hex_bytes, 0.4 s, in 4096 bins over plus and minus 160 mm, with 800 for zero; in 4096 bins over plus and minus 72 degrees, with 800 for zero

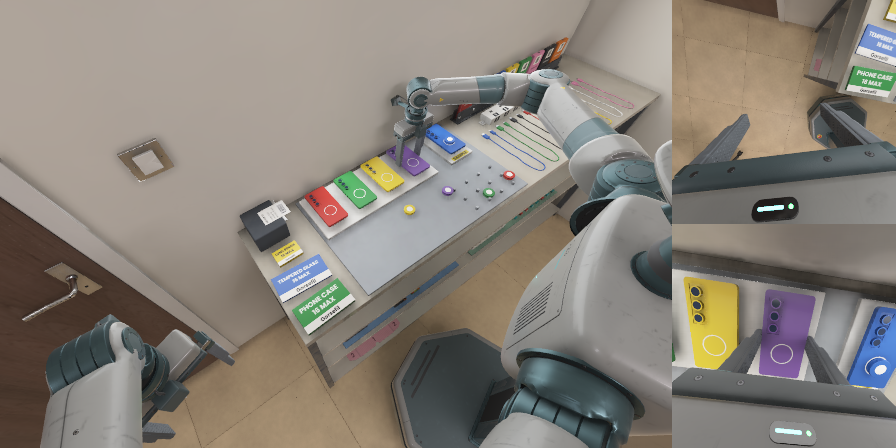R 212 818 856, 0 100 1, 83 0 56, 77. L -282 613 73, 0 100 0, 59 0 81, 128. Base. Camera 866, -5 82 57, 100 6 0

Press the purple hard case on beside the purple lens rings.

7F88098157FE7F880051D7FB8007FE800800800000800800800
